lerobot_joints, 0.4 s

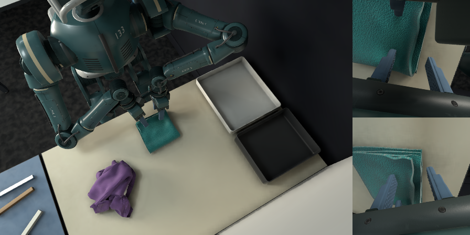R joints 34 13 -68 131 -153 114 164, 289 9 801, 28 16 -95, -94 -15 -30, 52. L joints 95 37 -118 140 60 -64 16, 291 87 803, 17 -18 -97, -98 6 -19, 52. Torso joints 318. Base. Camera 747 -44 1807, -36 17 -92, 47 88 -2
{"right_j1.pos": 34.3, "right_j2.pos": 13.3, "right_j3.pos": -68.2, "right_j4.pos": 131.0, "right_j5.pos": -152.7, "right_j6.pos": 113.7, "right_j7.pos": 163.9, "right_grip.pos": 48, "left_j1.pos": 95.4, "left_j2.pos": 37.0, "left_j3.pos": -117.9, "left_j4.pos": 140.0, "left_j5.pos": 59.7, "left_j6.pos": -64.2, "left_j7.pos": 15.8, "left_grip.pos": 47, "t1.pos": 317.7, "forward.pos": 0.0, "left.pos": 0.0, "turn_left.pos": 0.0}

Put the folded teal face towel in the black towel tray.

{"right_j1.pos": 41.9, "right_j2.pos": 14.1, "right_j3.pos": -68.9, "right_j4.pos": 132.3, "right_j5.pos": -142.1, "right_j6.pos": 114.3, "right_j7.pos": 160.4, "right_grip.pos": 48, "left_j1.pos": 99.1, "left_j2.pos": 38.7, "left_j3.pos": -115.2, "left_j4.pos": 139.1, "left_j5.pos": 71.5, "left_j6.pos": -63.1, "left_j7.pos": 9.8, "left_grip.pos": 47, "t1.pos": 317.0, "forward.pos": -0.1, "left.pos": 0.0, "turn_left.pos": 0.0}
